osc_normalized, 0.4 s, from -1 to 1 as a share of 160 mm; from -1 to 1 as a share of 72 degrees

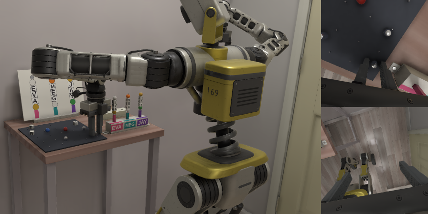R 278 -275 271, 0 0 -100, 0 -100 0, 110. L 358 242 15, 0 0 -100, 29 -96 0, 25. Base. Camera -796 860 501, 75 -60 -28, -61 -79 6

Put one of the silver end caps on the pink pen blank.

[0.000, 0.000, 0.000, 0.000, 0.000, 0.000, -1.00, 0.000, 0.000, 0.012, 0.000, 0.000, 0.000, 0.99, 0.000, 0.000, 0.000]
